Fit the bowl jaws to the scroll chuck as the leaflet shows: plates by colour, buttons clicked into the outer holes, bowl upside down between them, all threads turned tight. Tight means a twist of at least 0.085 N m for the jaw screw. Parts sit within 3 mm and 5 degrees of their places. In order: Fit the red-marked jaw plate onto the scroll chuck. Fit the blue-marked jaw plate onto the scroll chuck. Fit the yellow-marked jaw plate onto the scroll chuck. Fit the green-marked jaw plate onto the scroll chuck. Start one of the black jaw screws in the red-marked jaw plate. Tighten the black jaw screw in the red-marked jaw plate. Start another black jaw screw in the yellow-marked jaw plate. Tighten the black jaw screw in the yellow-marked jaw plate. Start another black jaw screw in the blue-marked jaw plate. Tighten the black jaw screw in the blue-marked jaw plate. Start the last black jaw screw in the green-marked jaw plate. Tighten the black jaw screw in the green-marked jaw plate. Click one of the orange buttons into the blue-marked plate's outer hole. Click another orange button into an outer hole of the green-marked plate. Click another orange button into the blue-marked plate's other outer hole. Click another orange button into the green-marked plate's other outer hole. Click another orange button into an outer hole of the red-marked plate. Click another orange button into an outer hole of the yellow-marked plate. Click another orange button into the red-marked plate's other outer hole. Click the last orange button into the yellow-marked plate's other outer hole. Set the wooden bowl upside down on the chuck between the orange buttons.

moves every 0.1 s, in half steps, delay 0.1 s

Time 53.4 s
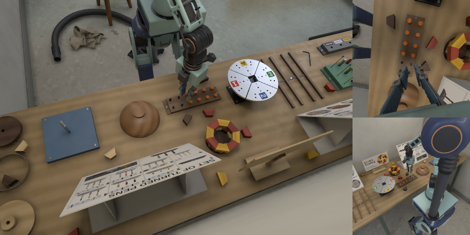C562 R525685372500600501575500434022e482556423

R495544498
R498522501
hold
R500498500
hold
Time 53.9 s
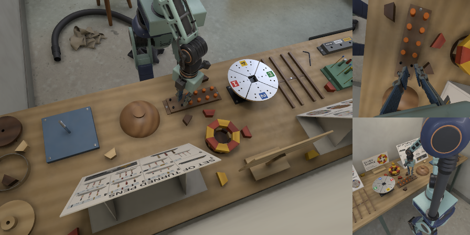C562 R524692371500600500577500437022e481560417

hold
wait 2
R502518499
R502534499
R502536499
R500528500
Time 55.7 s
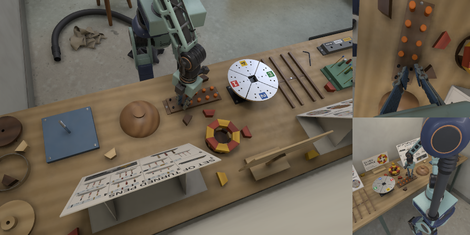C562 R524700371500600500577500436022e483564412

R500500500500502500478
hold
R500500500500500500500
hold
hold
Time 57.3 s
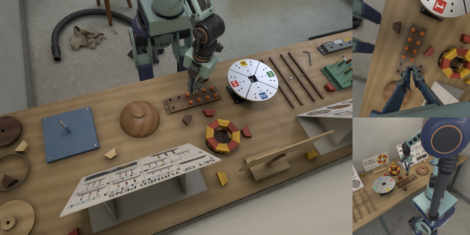C562 R534674375500600499585500448008e485553426

R600486532502460499500e531508475
R601496534500460500500e534512469
R599500534500458500500
R601500535499458498500
R601500534501458497500
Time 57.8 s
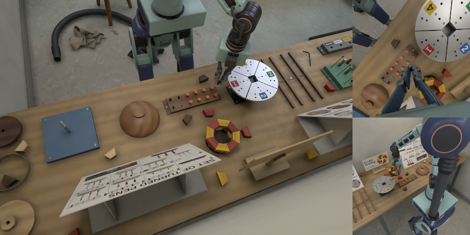C562 R561671384499600500599501484008e494554420

R598500533499458498500
R593502531500462500500
R585502528500466500500
R557506520501476497500
R531510510501486497500
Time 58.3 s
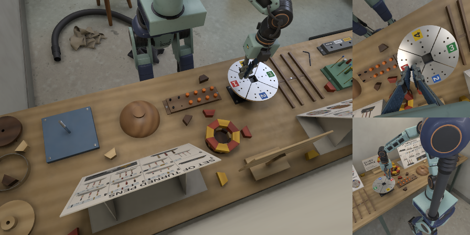C562 R585671392499600500598501519008e508561412

R513508505
hold
hold
R497500499
hold
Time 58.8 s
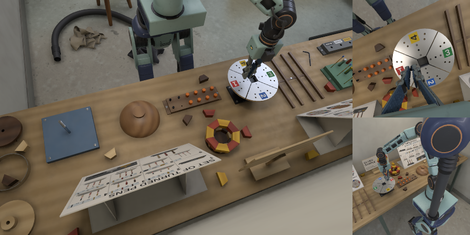C562 R588673393500600500597500523008e511563410

hold
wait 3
R501512497
R500524496
R501524497
R500518500
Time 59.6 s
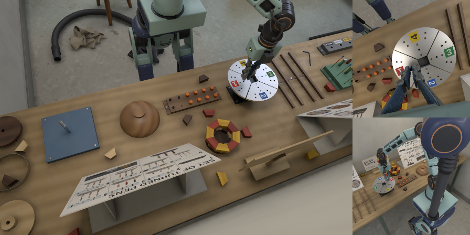C562 R588675393500600501597500522008e511564409

R500516500
R500516500
R500510500
hold
hold
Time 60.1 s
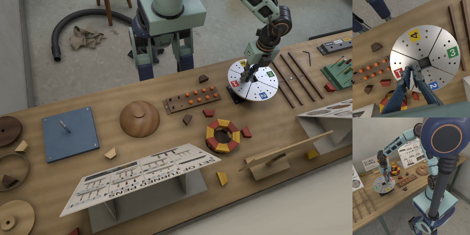C562 R588679393500600500597500523008e513565407

R500504500498548501500
R500504500498598501500
R500504500500618500500e525476531
R500504500500620500500
R500504500500618500500
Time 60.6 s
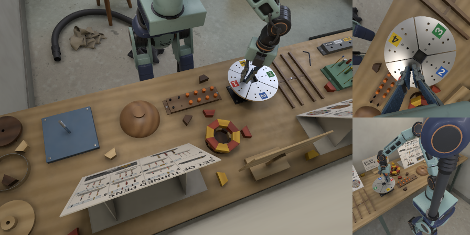C562 R588679393500600500590500456008e516561412

R498504501498618501500
R498504501499620503500
R498504501501620502500
R498504501500620500500e522488525
R498502501500618500500
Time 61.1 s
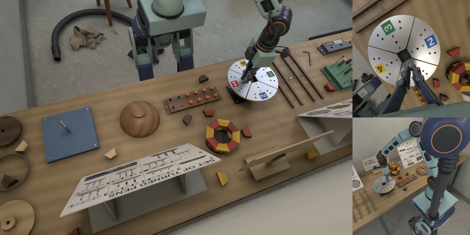C562 R588679392500600500502500400008e524556421

R498502501500620500500
R499502503501620502500
R499502503501618502500
R499502503500620500500
R499502503498618501500
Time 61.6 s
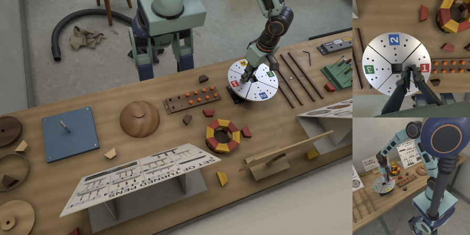C562 R588679392500600500411500454008e530553428

R499500503501616502500
R499500503500618500500
R499500503500616500500e517498519
R499502503500618500500
R499502503500618500500
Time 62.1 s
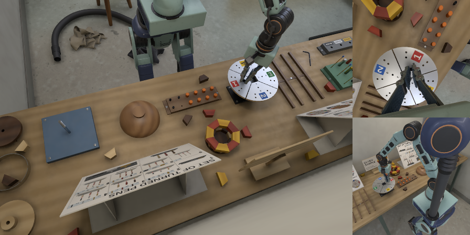C562 R588679392500600500419500558008e535552434

R500502504499618503500
R501502502501610502500
R501500502500568500500
R501500502500526500510
R501500502500504500509
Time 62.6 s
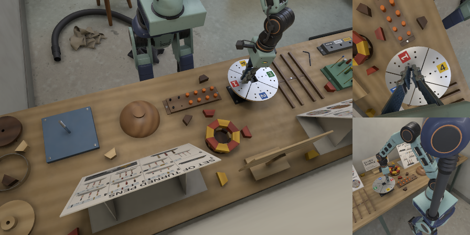C562 R588679392500600500490500599008e540552440

hold
R500502500
hold
hold
hold
R500500500500450500500
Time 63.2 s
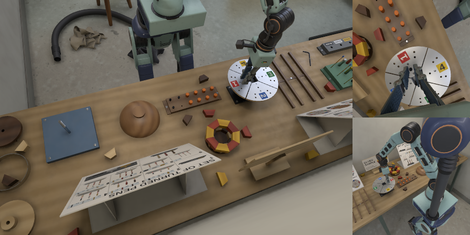C562 R588679393500600500492500600017e541552440

R500500500500402500500
R499500498500386500500
R499500498500384500500e475502474
R500500500502384499500
R500500500503384501500
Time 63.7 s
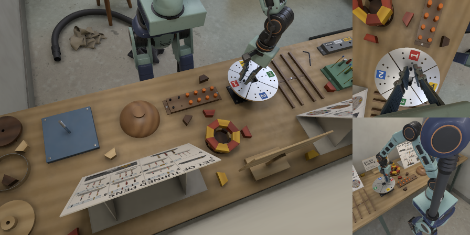C562 R588679393500600500417500555017e536552436

R502500499500384500500
R500500500500384500500
R498498501502384499500
R500500500502382499500
R500500500500384500500
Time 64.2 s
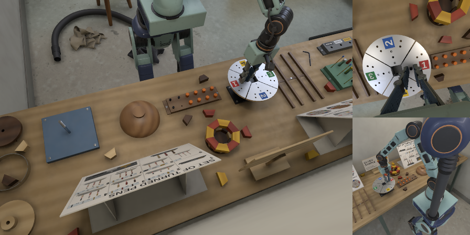C562 R588679393500600500413500452017e531553430

R500500500500384500500e476510471
R500500500500384500500
R499500498500386500500
R501500502501384502500
R500500500501382502500
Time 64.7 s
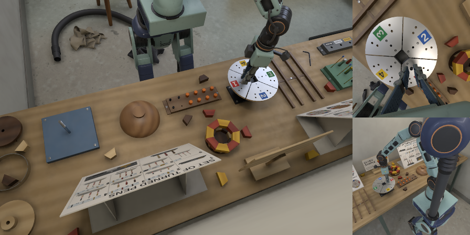C562 R588679393500600500491500400017e524555423

R500500500502382499500
R500500500502382499500e468522464
R500500500500384500500
R501500497500386500500
R500500500500384500500
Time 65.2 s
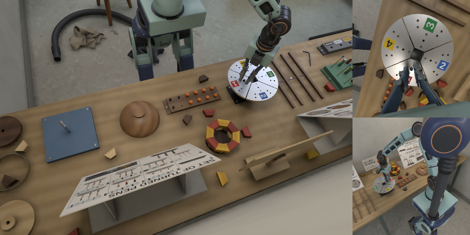C562 R588679393500600500590500456017e517560414

R500500500502384499500
R500500500500384500500
R500500500500390500500e475534465
R500502500500432500500
R499502498500476500483
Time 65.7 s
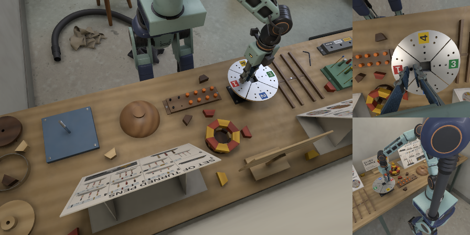C562 R588679393500600500584500554017e511568405

R500500500
hold
R500500500
hold
hold
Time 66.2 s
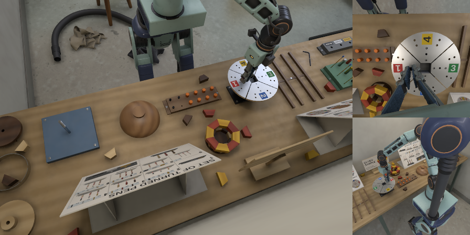C562 R588679393500600500582500557008e510569404

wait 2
R500500500500548500500
R500500500500596500500
R500500500500616500500
R500500500500614500500
R500500500498616501500
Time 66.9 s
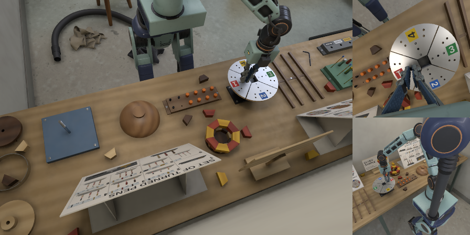C562 R588679393500600500600500505008e513564409

R500500500499618503500
R500500500500618500500e526480528
R498500501500616500500
R498500501498614501500
R498500501499614503500
